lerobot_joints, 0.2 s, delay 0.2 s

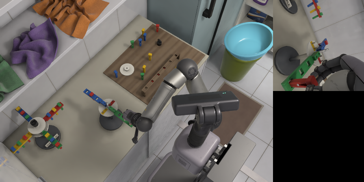R joints 144 10 73 122 -85 -80 95, 367 62 1016, 8 -26 -96, 100 8 6, 11, tips 13 28 105, 20 53 105, 5 52 105, -9 36 47. Torso joints 700. Base. Camera -24 414 2282, 33 -34 -88, -77 -64 -4
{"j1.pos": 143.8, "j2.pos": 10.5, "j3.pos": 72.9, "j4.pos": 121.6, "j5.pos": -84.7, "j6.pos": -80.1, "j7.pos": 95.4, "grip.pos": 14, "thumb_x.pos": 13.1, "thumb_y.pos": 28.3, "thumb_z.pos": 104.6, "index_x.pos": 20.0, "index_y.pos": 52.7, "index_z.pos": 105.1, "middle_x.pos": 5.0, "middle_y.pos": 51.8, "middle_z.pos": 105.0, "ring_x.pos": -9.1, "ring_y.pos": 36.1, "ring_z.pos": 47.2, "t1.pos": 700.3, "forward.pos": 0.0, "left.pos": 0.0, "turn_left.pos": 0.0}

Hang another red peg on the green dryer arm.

{"j1.pos": 140.9, "j2.pos": 8.4, "j3.pos": 70.3, "j4.pos": 123.7, "j5.pos": -89.0, "j6.pos": -78.3, "j7.pos": 100.4, "grip.pos": 0, "thumb_x.pos": 13.1, "thumb_y.pos": 42.4, "thumb_z.pos": 99.6, "index_x.pos": 19.0, "index_y.pos": 47.0, "index_z.pos": 103.1, "middle_x.pos": 4.7, "middle_y.pos": 44.6, "middle_z.pos": 102.2, "ring_x.pos": -9.1, "ring_y.pos": 36.1, "ring_z.pos": 47.2, "t1.pos": 700.7, "forward.pos": 0.0, "left.pos": -0.2, "turn_left.pos": 0.0}
